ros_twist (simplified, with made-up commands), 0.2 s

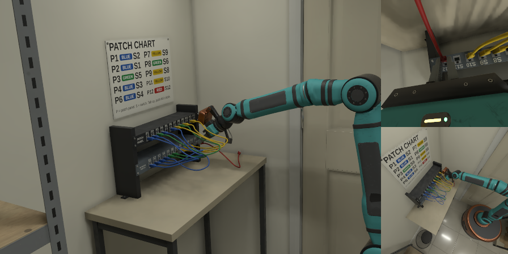R 866 -21 118, 77 8 -63, -11 99 -1, 13. Camera -175 1374 599, 60 -76 -23, -79 -61 -6

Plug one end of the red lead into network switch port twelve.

twist: {linear: {x: 0.024, y: 0.001, z: -0.002}, angular: {x: 0.00, y: 0.00, z: 0.00}}
gripper: {position: 0.000}
